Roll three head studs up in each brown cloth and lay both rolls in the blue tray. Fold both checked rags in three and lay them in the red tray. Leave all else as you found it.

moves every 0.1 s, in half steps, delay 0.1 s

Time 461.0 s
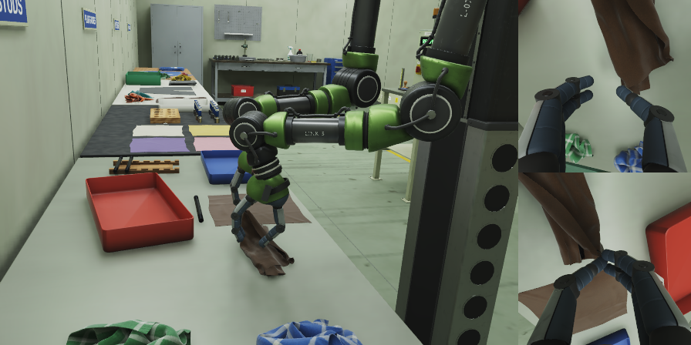C517 R491603520474597497404474489000t500495646i512505647m488505647e564531559 L498606476475597500596525486033t500526646i512476647m488476647e577530455

L527512521495544496500
L527512520495544496500
L529510520496544494500
L530510518496544494500
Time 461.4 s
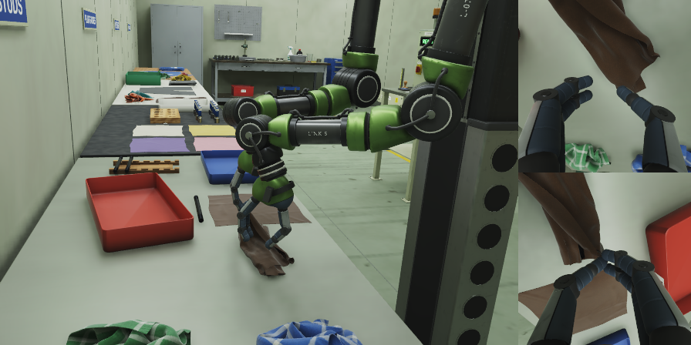C517 R491603520474597497404474489000t500495646i512505647m488505647e564531559 L502608480478597503590522463034t500526645i512475647m488475647e578530456

L530510518494542492500
L530510516494542492500
L531510514494542492500
L532508513494544492500
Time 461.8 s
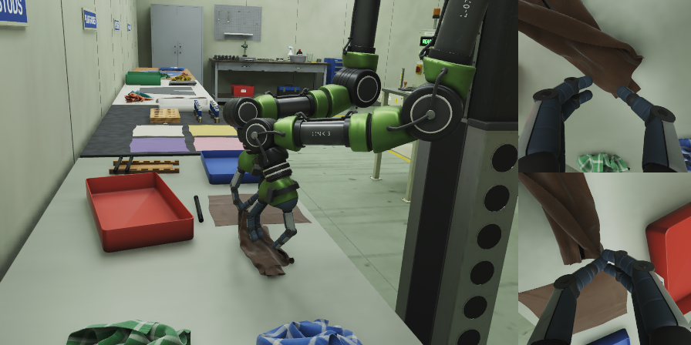C517 R491603520474597497404474489000t500495646i512505647m488505647e564531559 L507610483483598505578517440034t500526645i512475647m488475647e579530457

L532508511492544491500
L532508511493542489500
L535508509491542489500
L535508507491542489500
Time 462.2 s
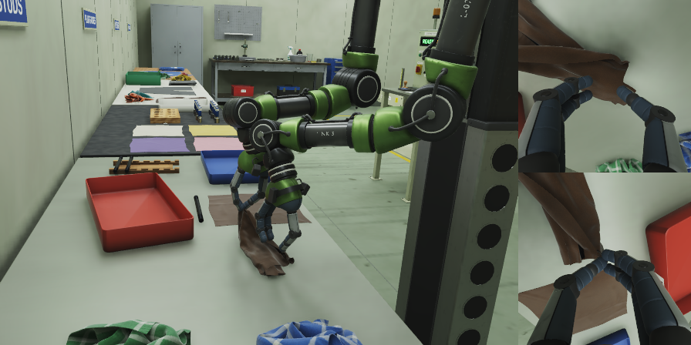C517 R491603520474597497404474489000t500495646i512505647m488505647e564531559 L512611485490599505563510423034t500526645i512475647m488475647e580530457

L534506505491542489500
L532506504491540489500
L528504503493534489500
L525504502495528490500
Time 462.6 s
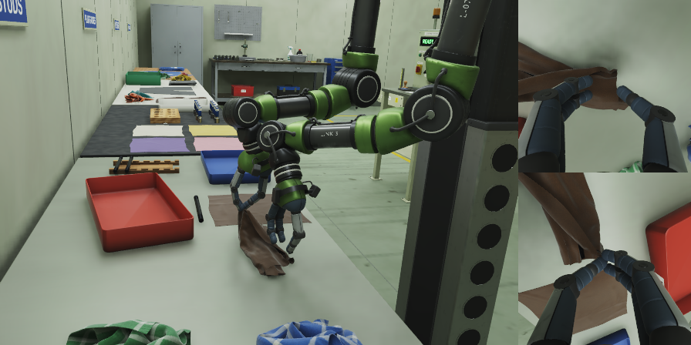C517 R491603520474597497404474489000t500495646i512505647m488505647e564531559 L517612485496600502547504412034t500526645i512475647m488475647e581530457

hold
L511500499497510497500
hold
hold
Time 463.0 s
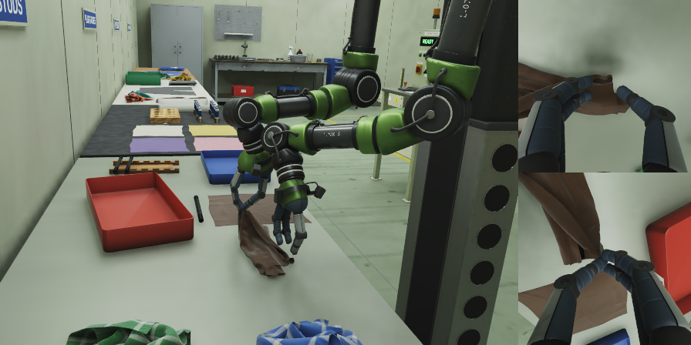C517 R491603520474597497404474489000t500495646i512505647m488505647e564531559 L519613485499600500538500408034t500526645i512475647m488475647e582530457

hold
L502504501
L501510503
L503518505
L503524505
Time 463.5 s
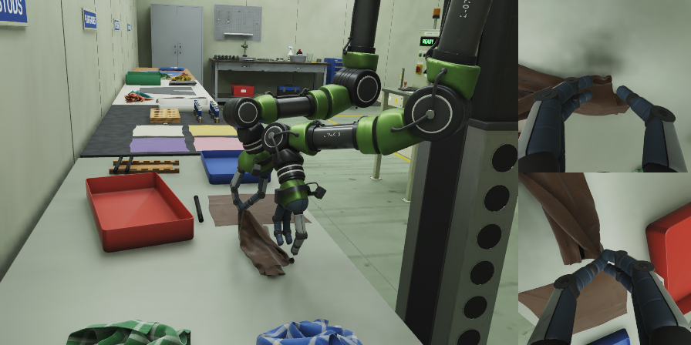C517 R491603520474597497404474489000t500495646i512505647m488505647e564531559 L519614486499600500538500408034t500526645i512475647m488475647e581530457

L504528506
L503530505503500499500
L503526505
L501520504
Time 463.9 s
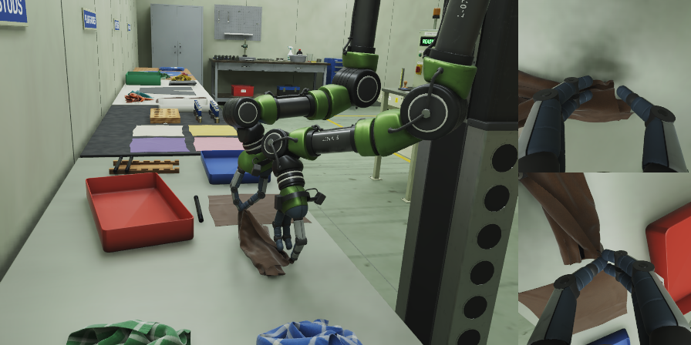C517 R491603520474597497404474489000t500495646i512505647m488505647e564531559 L520617486500600500538500408034t500526645i512475647m488475647e580530458

L503512503500500500500
L504506501
hold
hold
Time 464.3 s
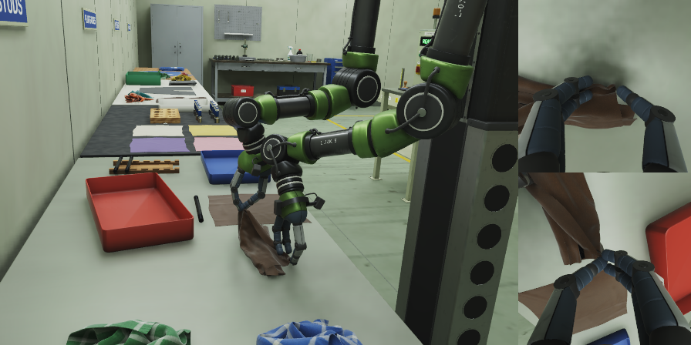C517 R491603520474597497404474489000t500495646i512505647m488505647e564531559 L520620487500600500538500408034t500526645i512475647m488475647e579530459

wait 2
L500502500
L500504500
L500504500
L502504501
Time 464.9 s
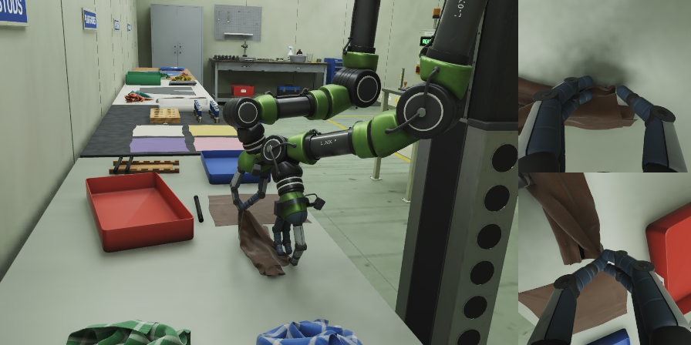C517 R491603520474597497404474489000t500495646i512505647m488505647e564531559 L520621487500600500538500408034t500526645i512475647m488475647e579530459

L503504499
L503504499
L503504499
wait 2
Lt500496500i500504500m500503500
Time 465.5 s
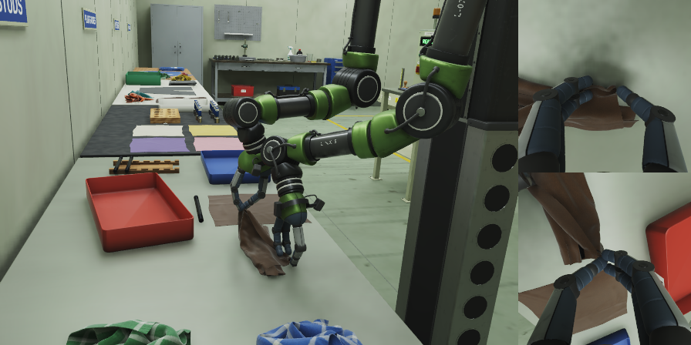C517 R491603520474597497404474489000t500495646i512505647m488505647e564531559 L519621487500600500538500408034t500526645i512475647m488476646e578530459

L502504501i500505500m500504500
L501502503t500496500
L501502504t500496500i500505500m500504500
L501502504t500496500i500505500m500504500
L501504504t500496500i500505500
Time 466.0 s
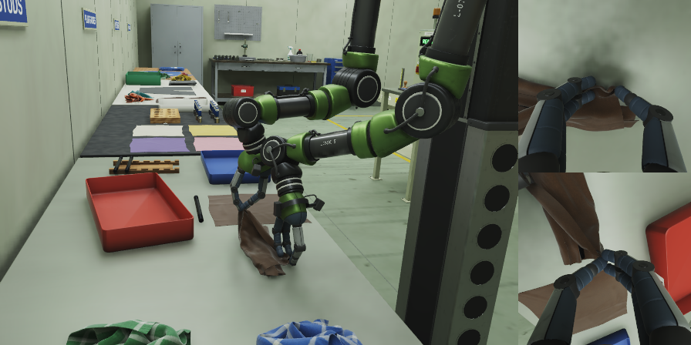C517 R491603520474597497404474489000t500495646i512505647m488505647e564531559 L519621487500600500538500408026t500523645i512480646m488479646e578530460

L501502504t500496500i500505500m500504500
L501502504t500496500i500505500
L500502506t500496500i500505500m500504500
Lt500496500i500505500m500504500
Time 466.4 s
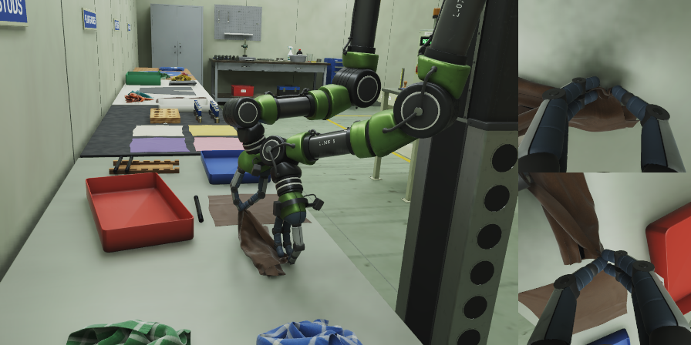C517 R491603520474597497404474489000t500495646i512505647m488505647e564531559 L519621488500600500538500408017t500519645i512485646m488484646e577530460

L500504506t500496500i500505500
L501502504t500496500i500505500m500504500
L501502504t500496500i500505500
Lt500496500i500505500m500504500
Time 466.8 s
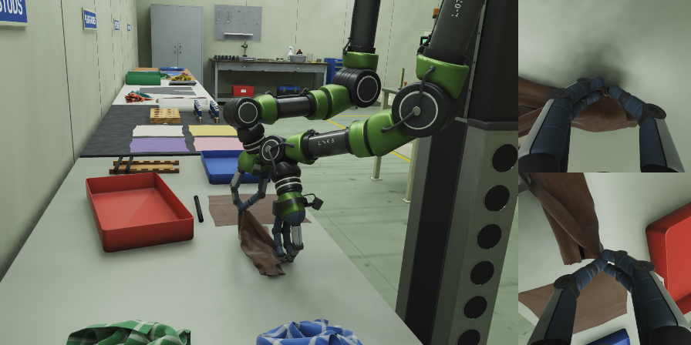C517 R491603520474597497404474489000t500495646i512505647m488505647e564531559 L519621489500600500538500408008t500514645i512491646m488487646e577530461

L501504503t500496500i500505500m500504500
Lt500496500i500505500
Lt500496500i500505500m500504500
Lt500496500
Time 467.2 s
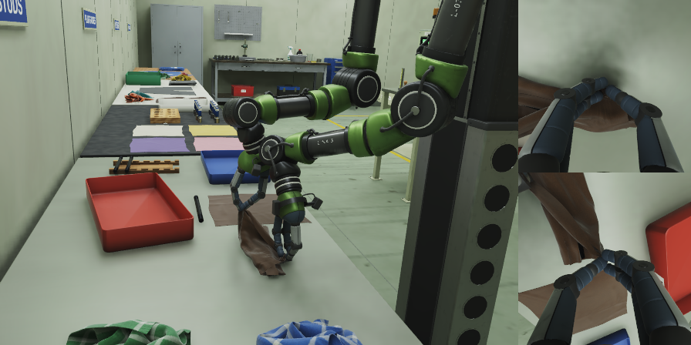C517 R491603520474597497404474489000t500495646i512505647m488505647e564531559 L519621489500600500538500408000t500509645i512497646m488492646e576530461

Lt500496500m500504500
Lt500496500m500504500
Lt500495500m500505500
Lt500494500m500505500
Lt500497499m500502499
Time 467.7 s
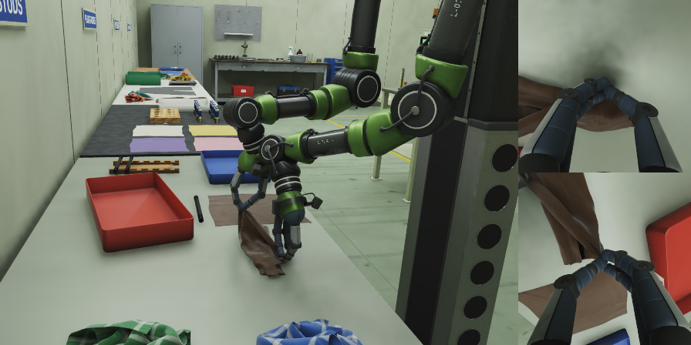C517 R491603520474597497404474489000t500495646i512505647m488505647e564531559 L519621489500600500538500408000t500507646i512498647m488494647e577530461

L503506499t500489495i500509496m500509496
Lt500481489i500515492m500516492
Lt500476486i500519489m500520490
Li500517490
Lt500478487
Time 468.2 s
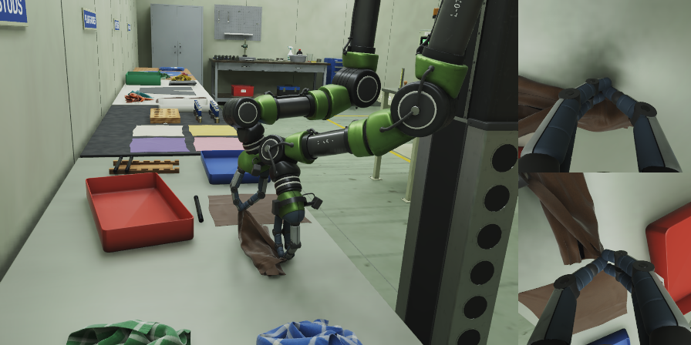C517 R491603520474597497404474489000t500495646i512505647m488505647e564531559 L518621490500600500538500408000t500505645i512501646m488495647e576530461

L503498499
L501494496
L502488494
L499476491
L496464488
L490458484
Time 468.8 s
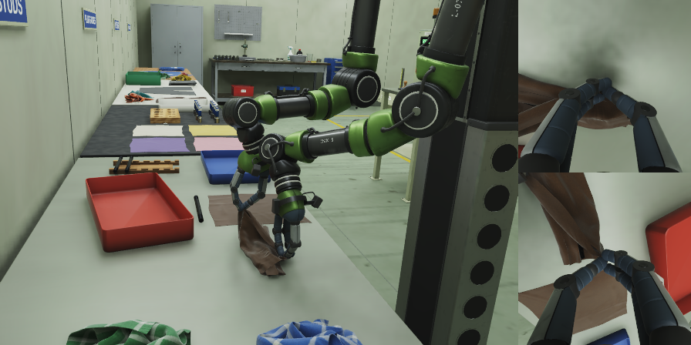C517 R491603520474597497404474489000t500495646i512505647m488505647e564531559 L518619489500600500538500408000t500505645i512501646m488495647e578530460

L487456483
L480458479
L474458477500502500500
L465460474500504500500
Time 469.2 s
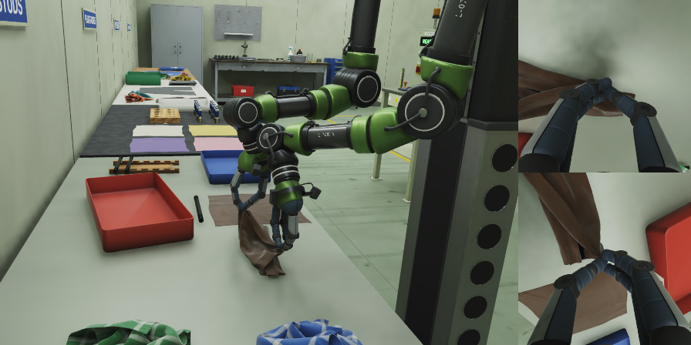C517 R491603520474597497404474489000t500495646i512505647m488505647e564531559 L516613486500600500538500408000t500505645i512501646m488495647e579530459

L459464472
L453468470499504502500
L451476469500504500500
L449480469
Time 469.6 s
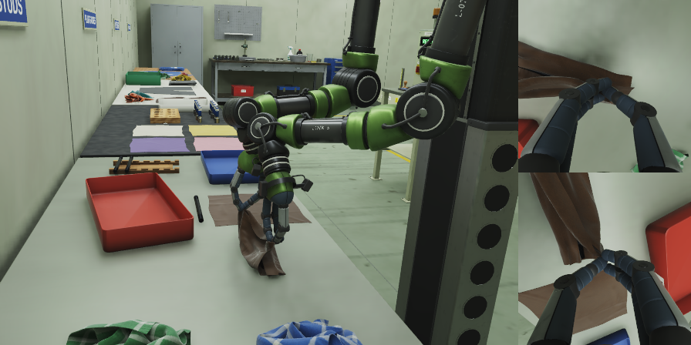C517 R491603520474597497404474489000t500495646i512505647m488505647e564531559 L510607482500600501537501407000t500505645i512501646m488495647e577530458

L447486470
L447490470
L446492472
L454494474
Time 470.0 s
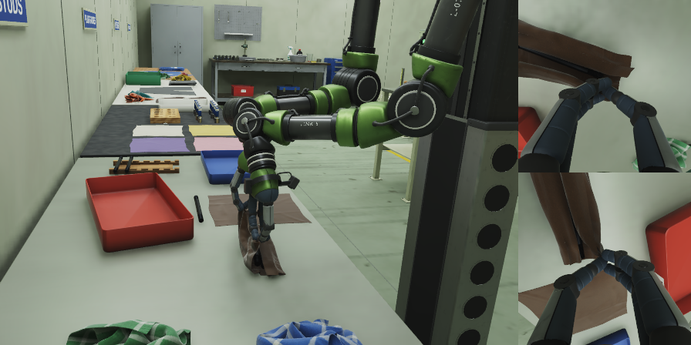C517 R491603520474597497404474489000t500495646i512505647m488505647e564531559 L502605477501600501535501406000t500505645i512501646m488495647e572529460

L461496479
L475498486497500501500
hold
hold
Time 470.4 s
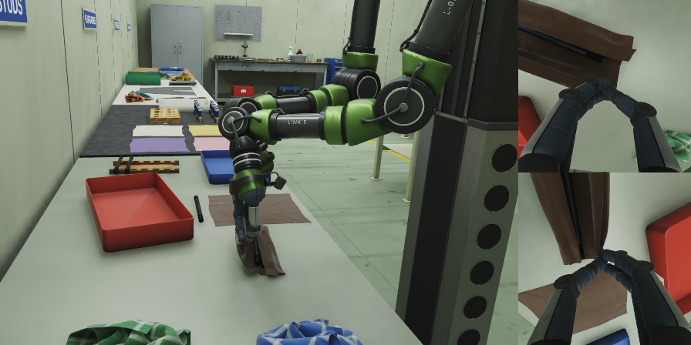C517 R491603520474597497404474489000t500495646i512505647m488505647e564531559 L495604474500600500535500406000t500505645i512501646m488495647e567528461

hold
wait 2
R492502499 L492502497
R480506498 L482506496500502500500
R465512499499502497500 L468512494502504501500
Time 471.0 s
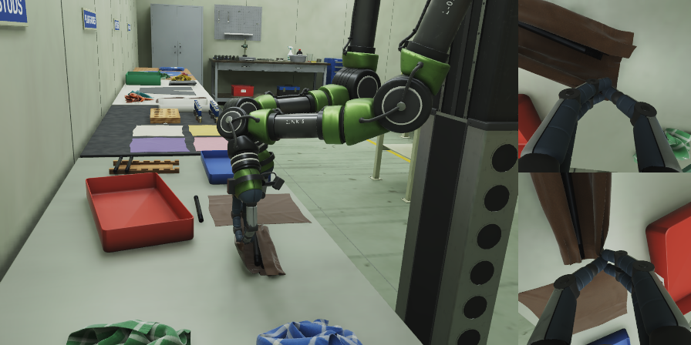C517 R491604520474597497404474489000t500495646i512505647m488505647e563531559 L494605473500600500535500406000t500505645i512501646m488495647e566527461

R454518498499502496500 L458516494
R450524498499502496500 L454520493499504502500
R450526498501502496500 L456524494499506502500
R454528498501502496500 L460526493
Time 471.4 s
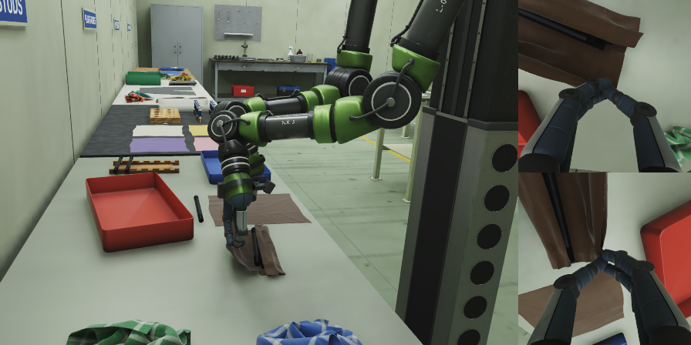C517 R485606520476597497403476490000t500495646i512505647m488505647e557530556 L488607473500600501534500406000t500505645i512501646m488495647e561526462

R461528498 L466528495
R465532499501502498500 L470530496
R468534500501502498500 L472532497500502500500
R470536501 L473534498
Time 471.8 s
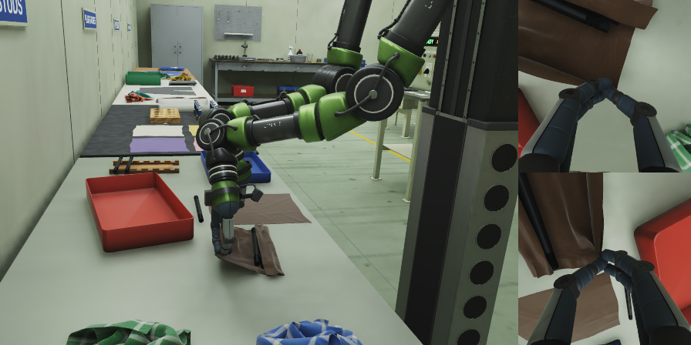C517 R478611519478597498403478491000t500495646i512505647m488505647e549529553 L482611472500600500531500405000t500504645i512501646m488495647e553523464

R475538500501502498500 L478534497500504500500
R481534500 L484532497
R487526500 L491526497
R496516501 L496516499
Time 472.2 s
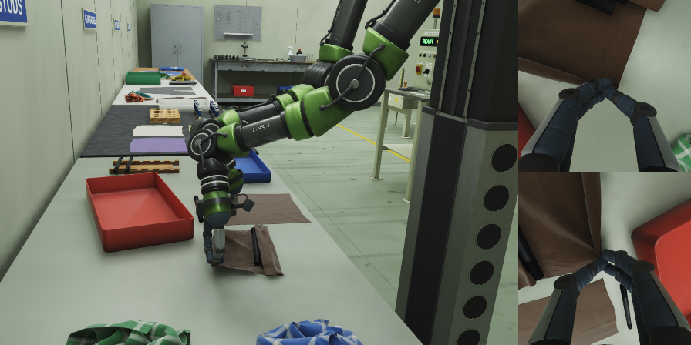C517 R473617519479598498403479492000t500495646i512505647m488505647e542527550 L478617472500600500530500405000t500504645i512501646m488495647e545519466

hold
hold
R502500501
hold
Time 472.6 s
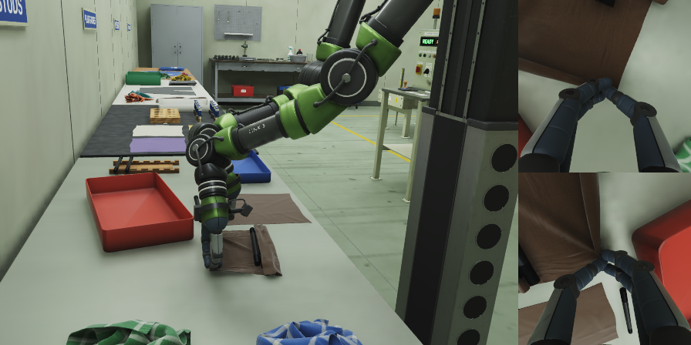C517 R472619519479598498403479492000t500495646i512505647m488505647e541527549 L477619471500600500530500404000t500504645i512501646m488495647e542517467

hold
Rt500524486i500481490m500482491 Lt500479488i500515492m500519491
Rt500513491i500491494m500492494 Lt500488492i500506495m500511494
Rt500491498i500511499m500511499 Lt500506498i500489500m500495498
Rt500476499i500521500m500522500 Lt500517500i500478501m500489499
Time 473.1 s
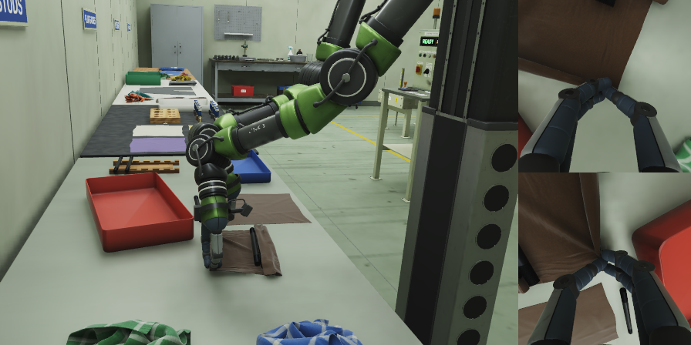C517 R472619519479598498403479492000t500494645i512506646m488506645e540527549 L477619471500600500530500404000t500505644i512499645m488494646e542517467

Rt500475501i500520500m500522501 Lt500520502i500483501m500482501
Rt500481501i500519500m500518501 Lt500516502i500485501
Rt500492500i500511500m500509500 Lt500507501m500491501
Ri500506500 Lt500503500m500497500
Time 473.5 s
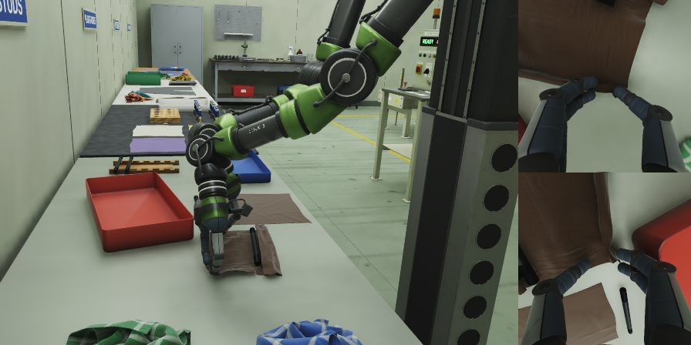C517 R472619519479598498403479492040t500470645i512527646m488528647e540527549 L477619471500600500530500404027t500524645i512480646m488478647e542517467

Lt500500501
R500496500 L503496499t500499500i500499500
R500494500 L503494499t500499500
R502492501 L503490499
R504488499 L504488501
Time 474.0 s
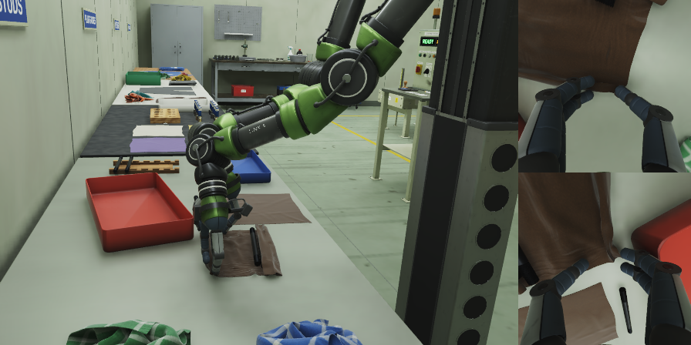C517 R472619519479598498403479492045t500468645i512530646m488530646e541527549 L477619471500600500530500404030t500524646i512477647m488477647e542517466

R508482501 L508480501
R512474502 L514472502
R518470502 L520470504
R524468504498500499500 L525474506
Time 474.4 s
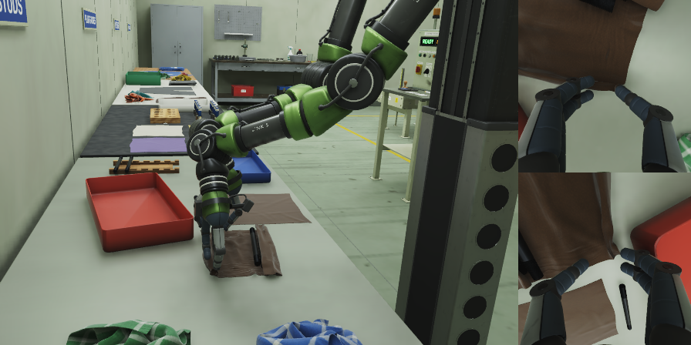C517 R473616520479598498403479492045t500468645i512530646m488530646e542527550 L478616472500600500530500404030t500524646i512477647m488477647e545519466

R533472509499500497500 L532482513499502502500
R539478515499500496500 L540492519500504500500
R550484527500502494500 L549500529500506500500
R561488537501502492500 L555506537500506500500
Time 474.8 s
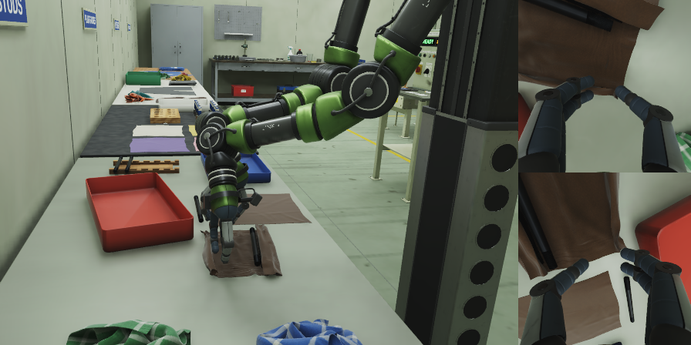C517 R478612521480598498402480492045t500468645i512531646m488530646e547529552 L483613474500600500529500404030t500524646i512477647m488477647e552522465

R572490545501502490500 L556508540500506500500
R575492548501500490500 L548508535
R574498543502500488500 L535506522500504500500
R569502540502500488500
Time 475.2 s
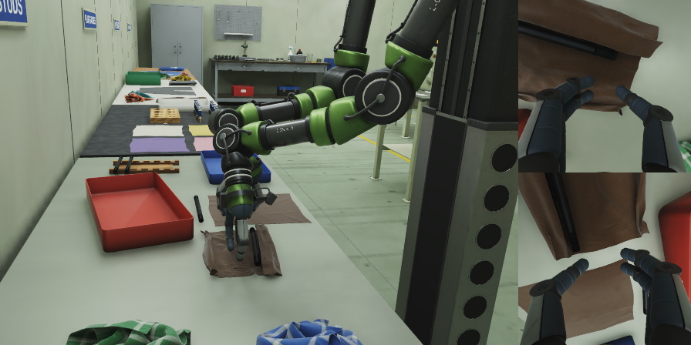C517 R488611528485599498401485493045t500468645i512531646m488530646e556530556 L491615479500600500526500403030t500524646i512477647m488477647e559525465

R567508535502500488500
R564510530502500488500 L502500501
R553512524501500490500
R542510518501500492500
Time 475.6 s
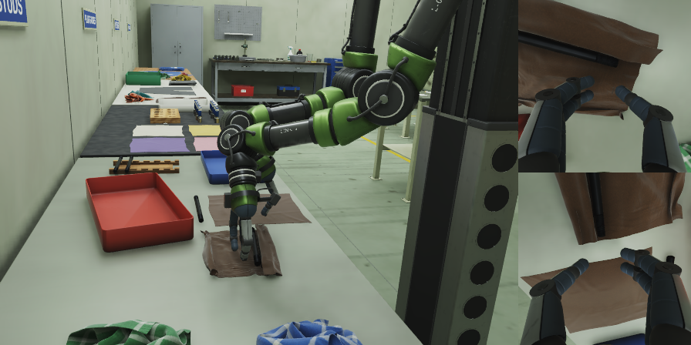C517 R498612533492600499401492493045t500468645i512531646m488530646e564531559 L492615480500600500525500403030t500524646i512477647m488477647e561525465

R528506511500500494500
hold
hold
R504500499
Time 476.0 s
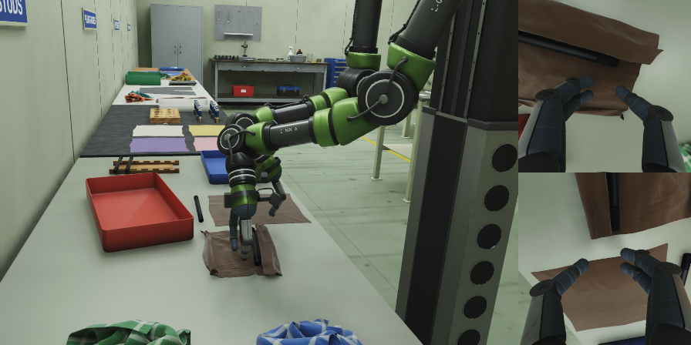C517 R503613535495600499400495493045t500468645i512531646m488530646e566531560 L492615480500600500525500403030t500524646i512477647m488477647e561525465

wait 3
R501506496 L502504501
R502514494501500498500 L504510501
R501524490501500496500 L504518501
R502530488502500494500 L506522500
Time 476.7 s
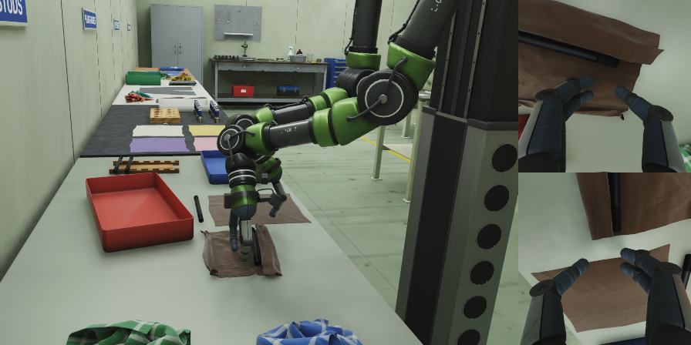C517 R503614535495600499400495493045t500468645i512531646m488530646e566531560 L492616481500600500525500403030t500524646i512477647m488477647e560525465

R502530486502500494500 L504522499
R502526486502500494500 L504520499
R503518484 L504516501
R504512487 L504512499
